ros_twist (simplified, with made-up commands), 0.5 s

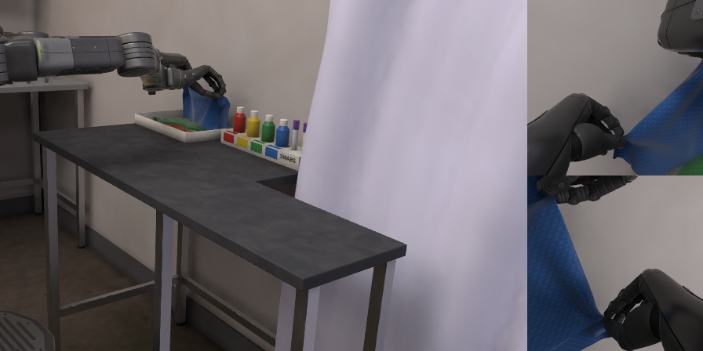R 787 -111 133, 70 -43 -58, 70 25 67, 0, tips 14 38 123, 21 50 125, 5 48 123, -12 47 122, -28 49 109. L 790 68 136, 52 2 -85, -83 24 -50, 0, tips 17 -47 125, 21 -61 125, 3 -52 127, -13 -49 122, -27 -51 109. Base. Camera -440 -1618 445, 66 69 -28, 73 -68 7

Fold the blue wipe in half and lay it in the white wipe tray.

right_twist: {linear: {x: -0.042, y: 0.002, z: -0.027}, angular: {x: 0.00, y: 0.06, z: 0.00}}
right_gripper: {position: 0.000}
right_thumb: {thumb_x: 0.000, thumb_y: 0.000, thumb_z: 0.000}
right_index: {index_x: 0.000, index_y: 0.000, index_z: 0.000}
right_middle: {middle_x: 0.000, middle_y: 0.000, middle_z: 0.000}
right_ring: {ring_x: 0.000, ring_y: 0.000, ring_z: 0.000}
right_little: {little_x: 0.000, little_y: 0.000, little_z: 0.000}
left_twist: {linear: {x: -0.047, y: 0.001, z: -0.028}, angular: {x: 0.00, y: 0.06, z: 0.00}}
left_gripper: {position: 0.000}
left_thumb: {thumb_x: 0.000, thumb_y: 0.000, thumb_z: 0.000}
left_index: {index_x: 0.000, index_y: 0.000, index_z: 0.000}
left_middle: {middle_x: 0.000, middle_y: 0.000, middle_z: 0.000}
left_ring: {ring_x: 0.000, ring_y: 0.000, ring_z: 0.000}
left_little: {little_x: 0.000, little_y: 0.000, little_z: 0.000}
cmd_vel: {linear: {x: 0.000, y: 0.000}, angular: {z: 0.000}}
